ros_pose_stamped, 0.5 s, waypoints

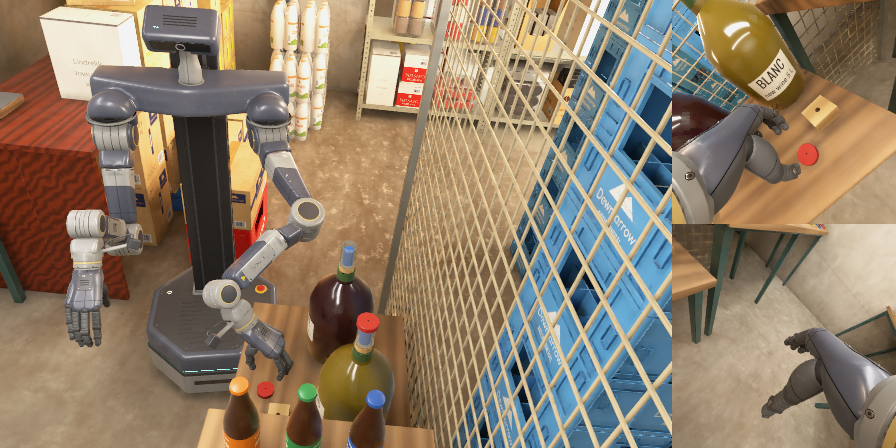R 531 -199 181, 0 0 -100, 100 0 0, 96, tips 15 -12 123, 21 106 124, 4 106 125, -13 107 122, -28 104 102. L 629 189 88, 3 1 -100, -41 -91 -2, 58, tips 15 -10 124, 24 -83 126, 6 -83 125, -10 -40 67, -21 -39 60. Base. Camera 1356 174 1111, -78 16 -61, 14 99 9
right_pose: {position: {x: 0.5315, y: -0.1985, z: 0.1807}, orientation: {x: -0.707, y: -0.707, z: 0.001, w: 0.001}}
right_gripper: {position: 0.0960}
right_thumb: {thumb_x: 0.0149, thumb_y: -0.0120, thumb_z: 0.1231}
right_index: {index_x: 0.0211, index_y: 0.1056, index_z: 0.1242}
right_middle: {middle_x: 0.0039, middle_y: 0.1063, middle_z: 0.1253}
right_ring: {ring_x: -0.0126, ring_y: 0.1067, ring_z: 0.1216}
right_little: {little_x: -0.0282, little_y: 0.1044, little_z: 0.1022}
left_pose: {position: {x: 0.6295, y: 0.1895, z: 0.0883}, orientation: {x: -0.978, y: 0.208, z: -0.012, w: 0.009}}
left_gripper: {position: 0.0580}
left_thumb: {thumb_x: 0.0151, thumb_y: -0.0103, thumb_z: 0.1244}
left_index: {index_x: 0.0237, index_y: -0.0832, index_z: 0.1256}
left_middle: {middle_x: 0.0063, middle_y: -0.0834, middle_z: 0.1253}
left_ring: {ring_x: -0.0101, ring_y: -0.0402, ring_z: 0.0666}
left_little: {little_x: -0.0210, little_y: -0.0392, little_z: 0.0597}
base: {forward: 0.0000, left: 0.0000, turn_left: 0.000}

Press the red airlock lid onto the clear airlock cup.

right_pose: {position: {x: 0.5313, y: -0.1985, z: 0.1806}, orientation: {x: -0.707, y: -0.707, z: 0.000, w: 0.001}}
left_pose: {position: {x: 0.6319, y: 0.1858, z: 0.0596}, orientation: {x: -0.987, y: 0.163, z: -0.009, w: -0.002}}
left_gripper: {position: 0.0579}
left_thumb: {thumb_x: 0.0152, thumb_y: -0.0101, thumb_z: 0.1244}
left_index: {index_x: 0.0236, index_y: -0.0829, index_z: 0.1256}
left_middle: {middle_x: 0.0062, middle_y: -0.0828, middle_z: 0.1253}
left_little: {little_x: -0.0207, little_y: -0.0393, little_z: 0.0597}
base: {forward: 0.0000, left: -0.0001, turn_left: 0.000}
